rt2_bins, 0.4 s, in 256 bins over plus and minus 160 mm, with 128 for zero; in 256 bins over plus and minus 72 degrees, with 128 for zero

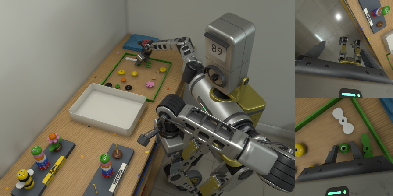R 137 -827 23, 27 -42 -87, -84 -54 -1, 41. L 358 186 400, 0 0 -100, 0 -100 0, 110. Base. Camera 563 589 1069, -24 -69 -69, -95 33 1

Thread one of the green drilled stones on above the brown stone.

0 128 128 128 128 128 128 196 128 128 128 128 128 128 0 128 128 128
